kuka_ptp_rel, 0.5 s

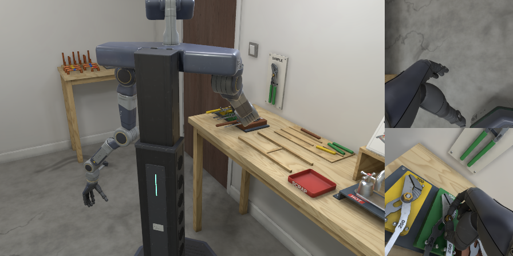R joints 13 48 -50 68 -4 -92 77, 619 -185 894, 3 -3 -100, 66 -75 4, 3, tips 12 34 107, 19 59 108, 7 45 63, -10 43 56, -22 42 51. L joints 90 12 -5 31 2 -34 -7, 108 469 495, -9 -47 -88, -15 -86 48, 96, tips 15 12 123, 21 -106 124, 4 -106 125, -13 -107 122, -28 -104 102. Torso joints 617. Base. Camera -1187 -453 1612, 87 26 -41, 29 -96 0

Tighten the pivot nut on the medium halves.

R: PTP_REL {A1 3.40, A2 -0.48, A3 -2.91, A4 3.46, A5 2.09, A6 2.77, A7 -5.44}
R: GRIP(0.0)
R: SET_thumb({thumb_x -6.8, thumb_y -17.1, thumb_z 10.3})
R: SET_index({index_x -3.1, index_y 16.4, index_z 10.6})
L: PTP_REL {A1 0.03, A2 -0.17, A3 0.00, A4 0.51, A5 -0.04, A6 -0.37, A7 0.01}
SET_torso({t1 -1.5})
